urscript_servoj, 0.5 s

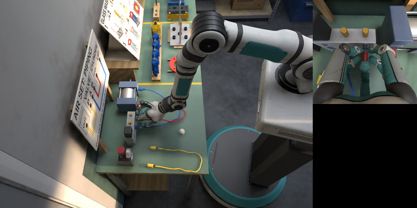R joints -13 67 107 -4 -41 145, 653 145 61, 71 20 -68, -36 -72 -60, 27, tips 0 -24 147, 23 -7 147, 11 16 147, 13 -17 93, -20 -6 147. Torso joints 859. Base. Camera 354 636 1150, 20 -47 -86, -96 -29 -6
servoj([-0.2210, 1.1632, 1.8660, -0.0633, -0.7178, 2.5222])
rq_move(211)
set_thumb([0.000, -0.024, 0.147])
set_index([0.023, -0.007, 0.147])
set_middle([0.011, 0.016, 0.147])
set_ring([0.013, -0.017, 0.093])
set_little([-0.020, -0.006, 0.147])
set_torso([0.859])
set_base([0.000, 0.000, 0.0000])

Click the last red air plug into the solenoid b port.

servoj([-0.2239, 1.2029, 1.8813, -0.0375, -0.8139, 2.5121])
rq_move(210)
set_middle([0.011, 0.016, 0.148])
set_ring([0.013, -0.017, 0.094])
set_little([-0.019, -0.006, 0.147])
set_base([0.000, 0.000, 0.0001])
